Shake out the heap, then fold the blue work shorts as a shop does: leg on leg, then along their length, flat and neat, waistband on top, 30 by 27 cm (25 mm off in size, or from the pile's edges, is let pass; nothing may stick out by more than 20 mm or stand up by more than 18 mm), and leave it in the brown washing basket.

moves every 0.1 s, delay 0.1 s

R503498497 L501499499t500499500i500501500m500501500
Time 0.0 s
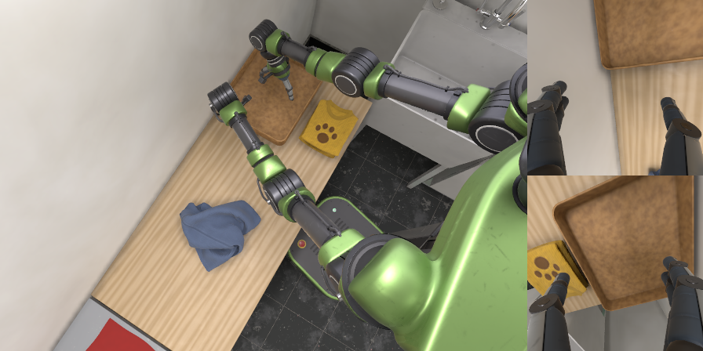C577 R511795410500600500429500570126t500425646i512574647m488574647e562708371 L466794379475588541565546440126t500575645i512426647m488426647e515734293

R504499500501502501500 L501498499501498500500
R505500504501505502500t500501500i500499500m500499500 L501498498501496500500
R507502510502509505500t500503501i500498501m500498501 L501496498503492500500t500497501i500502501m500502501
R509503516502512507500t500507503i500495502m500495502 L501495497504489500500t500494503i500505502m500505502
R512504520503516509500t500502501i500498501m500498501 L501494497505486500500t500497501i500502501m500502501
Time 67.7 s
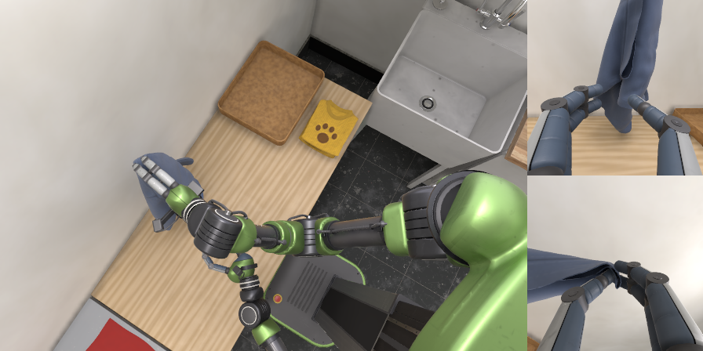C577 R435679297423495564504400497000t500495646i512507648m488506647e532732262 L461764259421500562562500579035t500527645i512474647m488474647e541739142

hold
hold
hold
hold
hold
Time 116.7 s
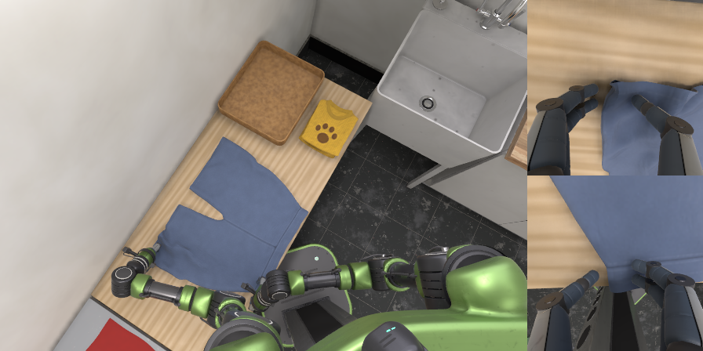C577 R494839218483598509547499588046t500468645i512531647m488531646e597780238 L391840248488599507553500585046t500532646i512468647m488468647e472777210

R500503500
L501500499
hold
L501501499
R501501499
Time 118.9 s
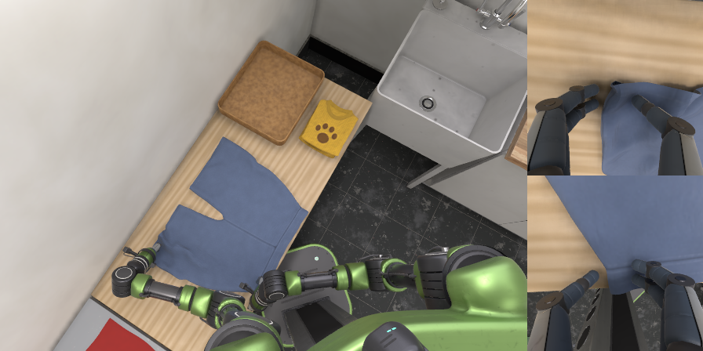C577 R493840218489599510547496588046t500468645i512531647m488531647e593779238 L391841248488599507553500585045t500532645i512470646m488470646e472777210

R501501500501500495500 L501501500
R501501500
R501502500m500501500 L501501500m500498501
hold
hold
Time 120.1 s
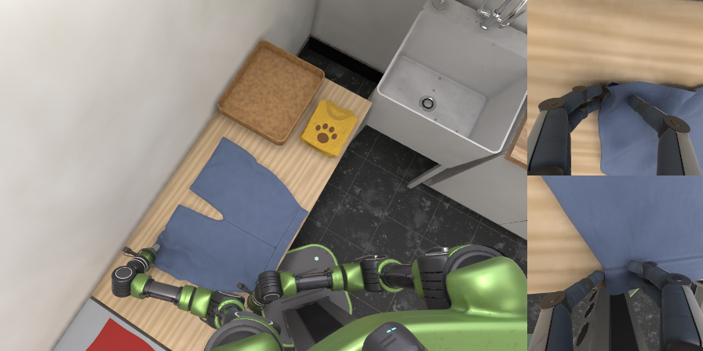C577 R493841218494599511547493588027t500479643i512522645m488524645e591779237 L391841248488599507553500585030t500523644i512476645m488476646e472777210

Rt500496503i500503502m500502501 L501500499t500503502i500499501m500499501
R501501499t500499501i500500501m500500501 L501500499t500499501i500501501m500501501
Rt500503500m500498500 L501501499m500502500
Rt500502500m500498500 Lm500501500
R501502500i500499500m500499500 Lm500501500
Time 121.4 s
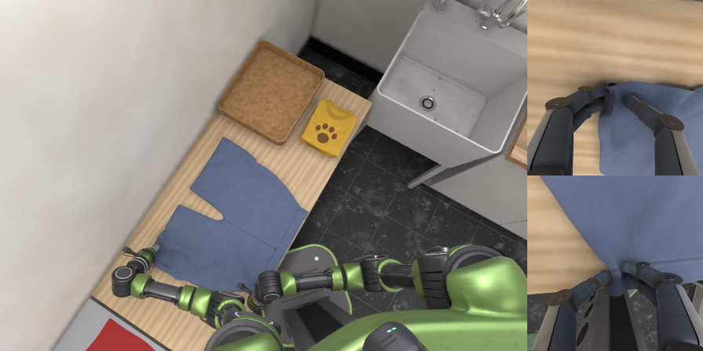C577 R493841218494599512547493588009t500490641i512514644m488517644e591779237 L391841248488599507553500585016t500515643i512483645m488480645e472777210

Rt500502500i500497500m500495500 Lt500491497i500508498m500509498
Rt500499502i500499501m500497501 Lt500494498i500505499m500506499
Rt500497502i500501501m500499501 Lt500499500i500501500m500502500
Rt500497502i500501501m500500501 L501500499t500505503i500497502m500498502
R501502499t500497502i500502501 Lt500506504i500496502m500496502
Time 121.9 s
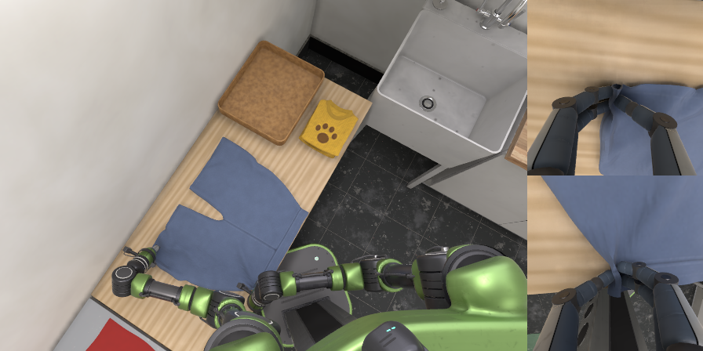C577 R493841218494599511547493588006t500490643i512512644m488514645e591779237 L391841249488599507553500585002t500507641i512489644m488488644e472777210

Rt500497501m500501501 L501501499m500497502
Rt500497501i500502501 Li500499501
Rt500498501i500502501
R501501500t500498501m500502501
Lt500503501i500499500
Rt500497501i500502501m500501502 Lt500504501
R501502500t500498501i500501501m500503502 L501501500t500505502i500500501m500498502
Rt500503499i500497499m500499500 Lt500505502
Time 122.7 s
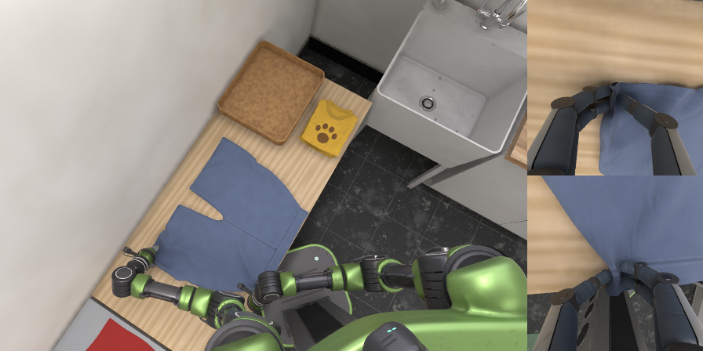C577 R493841218494599511547493588012t500485645i512515646m488515645e591779237 L391841248488599507553500585009t500512644i512485646m488488645e472777210

R501502500t500509497i500492498m500495499 Lt500501501i500501500m500498501
Rt500512495i500491497m500493498 Lt500496499i500504498m500501500
Rt500515493i500488495m500488496 Lt500492497i500507497m500504498
R501501499t500513494i500489495m500488496 L501501499t500489495i500509496m500508497
Rt500517491i500485493m500484494 Lt500485492i500512495m500512495
Rt500517491i500485493m500484494 Lt500485492i500512495m500513495
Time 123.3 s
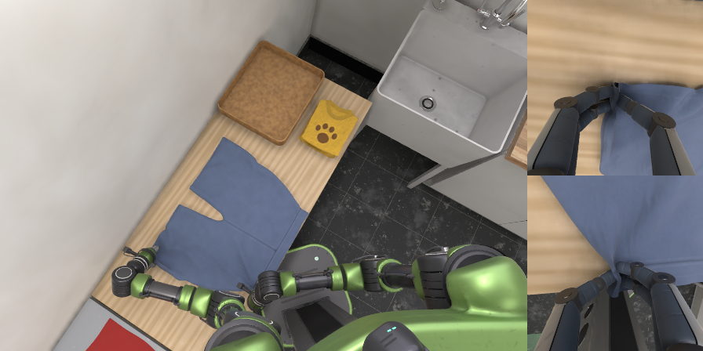C577 R493841218494599512547493588000t500494641i512509644m488512644e591779237 L391841248488599507553500585000t500506642i512491644m488490644e472777210

R501501499 L502500500
Rt500516491 Lt500488494
Rt500515492i500485494m500486495 L501501500m500510496
R501502499i500486494 Li500510496
Rt500514493m500487495 Lt500489495m500509497
Lt500490495i500509496
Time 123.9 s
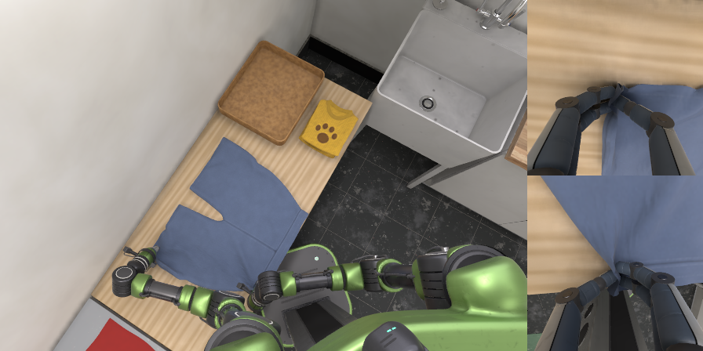C577 R493841218494599512547493588000t500495642i512509644m488511644e591779237 L391842248488599507553500585000t500504641i512492644m488492644e472777210

R501501499t500519489i500483492m500483493 Lt500483490i500515493m500514494
Rt500520488i500482491m500482492 Lt500481488i500517492m500516492
hold
R501502499i500481491
L501500500
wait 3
R501497500 L501494500500500501500
R502493500500501501500 L501486500
R502486500500501502500t500520488 L502475501501499502500
R503480501501501503500 L503466502t500483490i500515493m500514494
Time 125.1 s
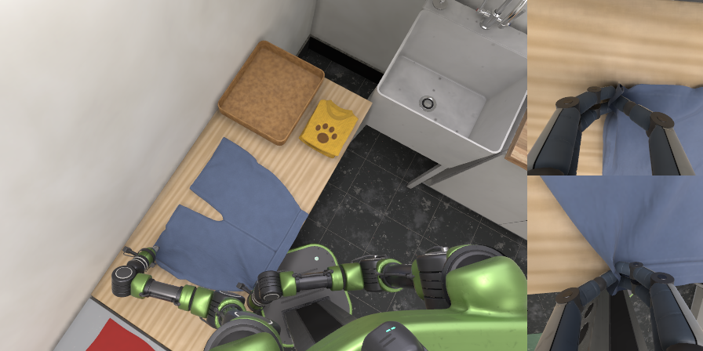C577 R493840219494599512548493588000t500495642i512508644m488509644e591779237 L391839249488599507553501585000t500504641i512492644m488493643e473777210

R504475502501500504500m500483492 L504460504501499502500t500488494i500511496m500510496
R505473503501500504500 L505456505501499502500t500494498i500506498m500505499
R505472505501500504500 L506454508501499502500t500495499i500505499m500504499
R505472507501501504500 L508454511502499502500t500494498
R507473509501501504500 L510455514i500506498m500506498
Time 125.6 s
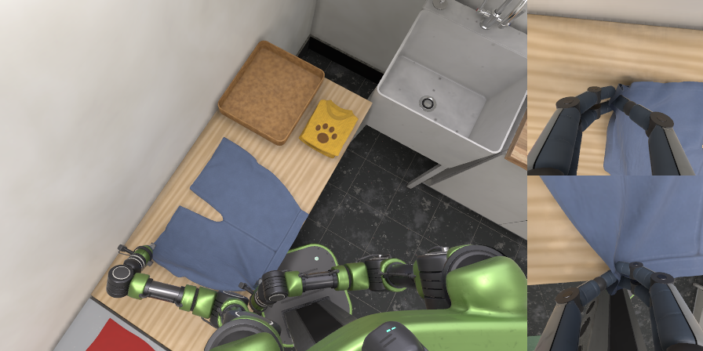C577 R494830220488599513548494587000t500495642i512508644m488509644e595780238 L392822251485598508552501586000t500505642i512492645m488492645e475778210

R508473510501501504500 L512456517502499502500t500490495i500509496m500509496
R509474511501500504500 L513457519t500493497i500507497m500506498
R509475512501500504500 L514459520501499502500
R510476513502500503500 L515460523501499502500
R511477515502500503500 L516461525
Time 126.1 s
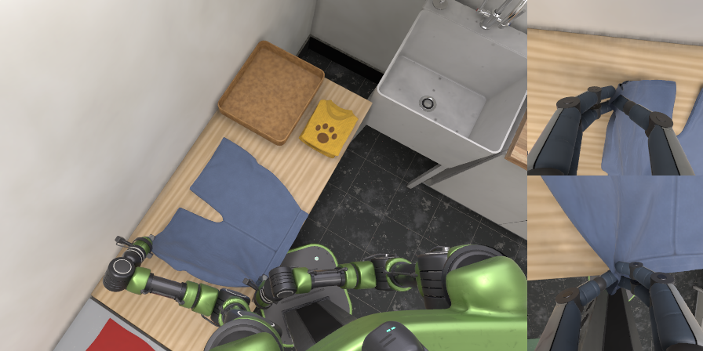C577 R497820225483598514549496587000t500495642i512508645m488509644e600780238 L397806259482598510551501586000t500505642i512492645m488492645e476778211

R512478516502500503500 L517463527502499501500
R513479518501500504500 L519465529502499501500
R513480518 L520468530
R514482519501501503500 L520469531501499501500
R514483520501501503500 L521471532501499501500
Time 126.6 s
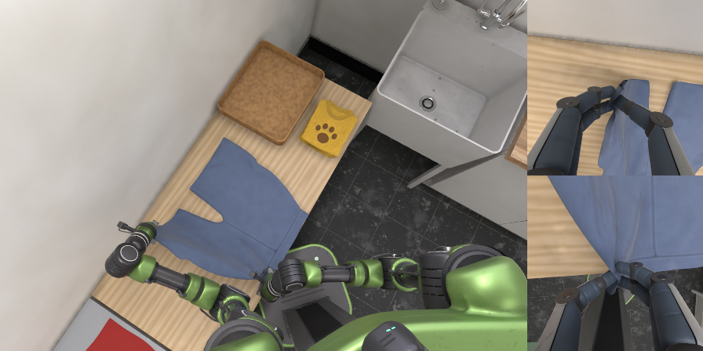C577 R501812232479597515549497587000t500495642i512508645m488509644e605779238 L403793270480597511549500587000t500505642i512492645m488492645e474777214

R514484521501501503500 L521473534
R515485522501500503500 L523476535502499501500
R515487522501500503500 L523478536
R516488522501500503500 L524481537502499501500
R516490522501500503500 L524484538
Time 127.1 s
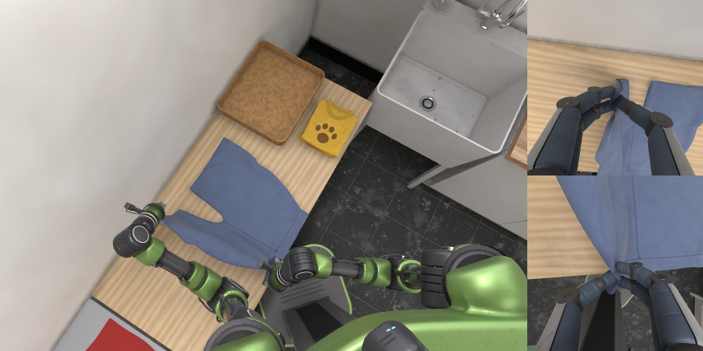C577 R506806241475596516550499587000t500495642i512508644m488508644e611779237 L411784285479597512548500588000t500505642i512492645m488492645e473776220

R516492523 L525487538501499501500
R516493524501500502500 L524488539
R516494523500501502500 L524490538
R515495522500501503500 L523492536
R513497518 L520494530
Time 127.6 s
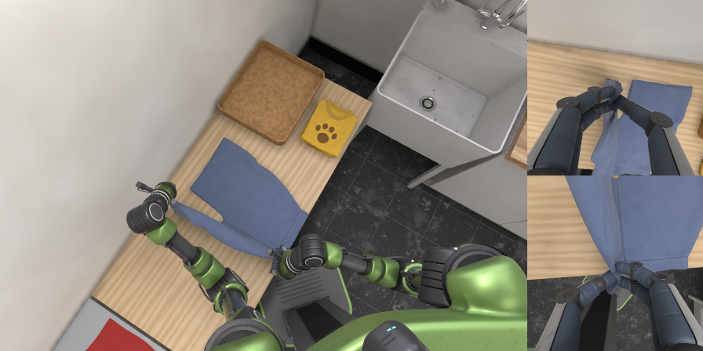C577 R512803250472595516550500586000t500495642i512508644m488508644e615778233 L420780300478597512547500588000t500505642i512492645m488492645e473775226

R511498514 L516495524501500501500
R507498509501500501500 L510497514
L506498507
hold
L501499500
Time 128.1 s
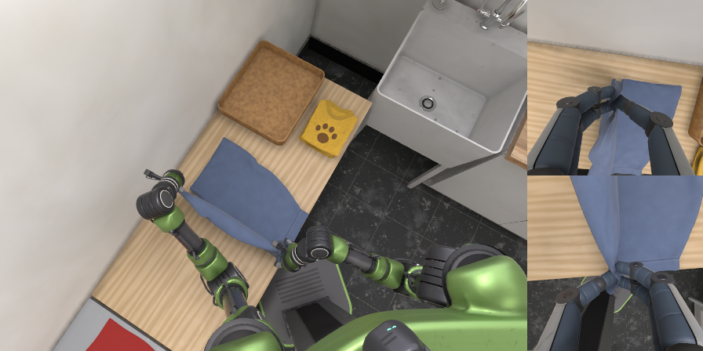C577 R514803254471594517550500586000t500495642i512508644m488508644e616778231 L424779306477597513547500588000t500505642i512492645m488492645e473774229

hold
hold
hold
hold
Lm500507497
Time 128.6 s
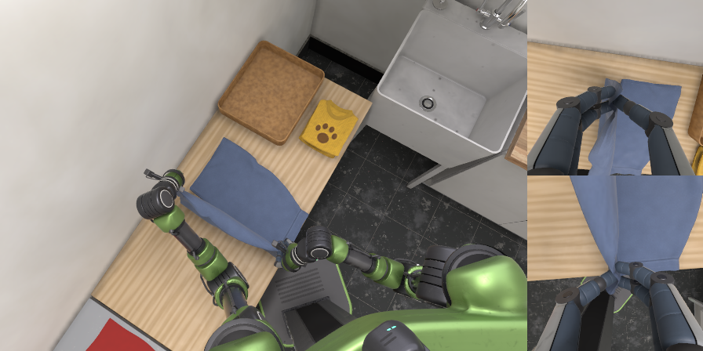C577 R514803254471594517550500586000t500495642i512508644m488508644e616778231 L424779306477597513547499588000t500505642i512492645m488492645e473774229

hold
hold
hold
hold
hold
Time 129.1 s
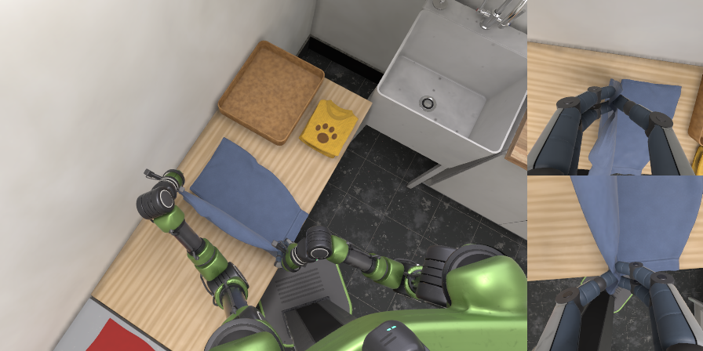C577 R514803254471594517550500586000t500495642i512508644m488508644e616778231 L424779306477597513547499588000t500505642i512492645m488492645e473774229

hold
hold
hold
hold
hold
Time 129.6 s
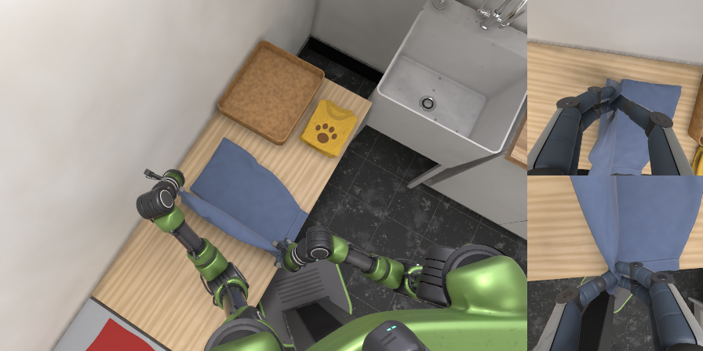C577 R514803254471594517550500586000t500495642i512508644m488508644e616778231 L424779306477597513547499588000t500505642i512492645m488492645e473774229

hold
hold
hold
hold
hold
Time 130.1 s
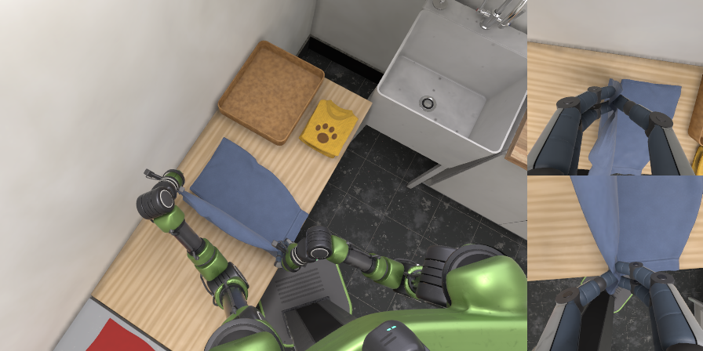C577 R514803254471594517550500586000t500495642i512508644m488508644e616778231 L424779306477597513547499588000t500505642i512492645m488492645e473774229

R503500502 L504499505500499500500
R505500506 L507499511
R508500511 L512500519
R511500516 L515501526
R513501519 L518502531501499499500
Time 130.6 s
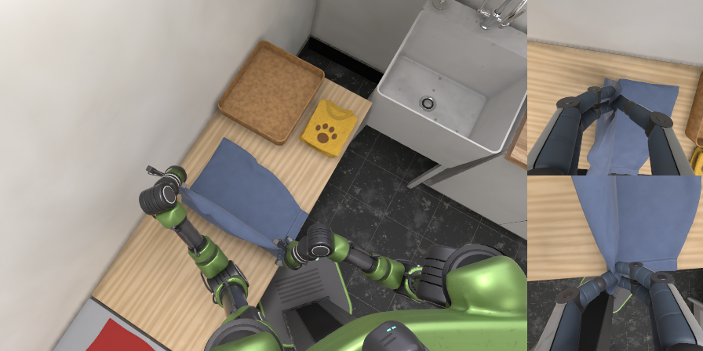C577 R516803257471594517550500586000t500495642i512508644m488508644e616777230 L426779311477597513547499589000t500505642i512492645m488492645e473774231

R514502521 L520504534
R514503521500499499500 L521505535
R514504521 L521506536
R514504521 L521508535500499499500
R514505521 L521510535
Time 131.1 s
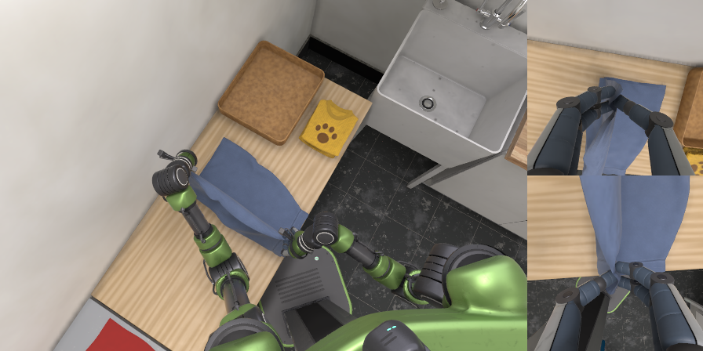C577 R521804266471594516550500587000t500495642i512508644m488508644e615777227 L434781325478597513546499589000t500505642i512492645m488492645e474772238

R514507521 L521513534
R513509520500500499500 L522516533
R513512520 L521518533501499500500
R513513519 L520520532501499499500
R513514519500500499500 L519522530
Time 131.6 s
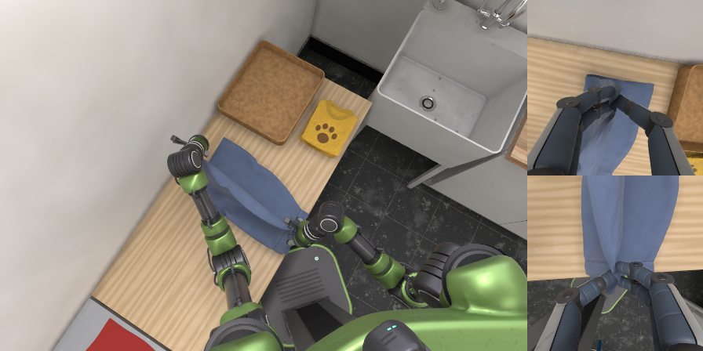C577 R526808274472595516549500587000t500495642i512508645m488508644e613778225 L441788339479597512544498590000t500505642i512492645m488492645e476770244

R512514518 L518524529500499499500
R511515517499501498500 L517526528500499499500
R511516516 L517528527500499499500
R510517516 L516529526500499499500
R510519515500500498500 L516531525
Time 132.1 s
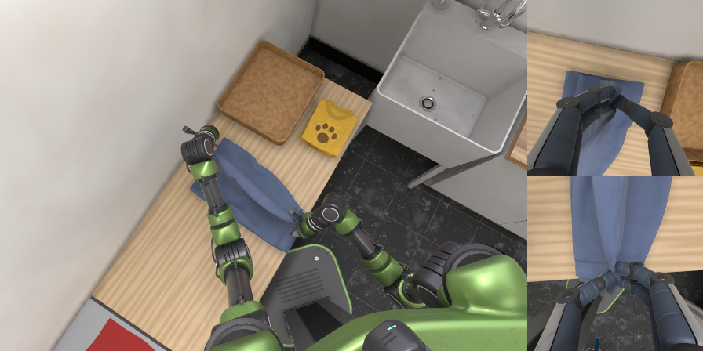C577 R530814281473595515550500587000t500495642i512508645m488508644e610778225 L448799350480597511543498590000t500505642i512492645m488492645e478767249

R509519513 L514532522500499499500
R509520512499500498500 L513533521
R508521511 L512535519500499498500
R508522510499500498500 L511537517
R507523509 L510538515500499498500
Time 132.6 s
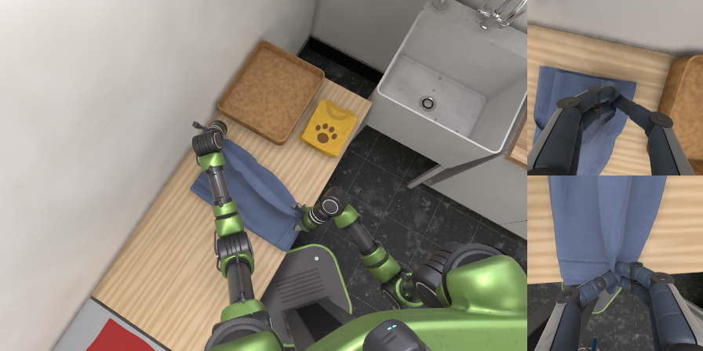C577 R533823287475596514550500587000t500495642i512508645m488508644e608778226 L453812359482598510542498591000t500505642i512492645m488492645e479765254

R506523508499500498500 L509539513t500490495i500510496m500509496
R505524507 L507539511500499498500t500493497i500507498m500507498
R504524505499500498500 L505539509
R503523503 L504539506i500507497m500507497
R502522502 L503536504500499499500t500492496i500508497
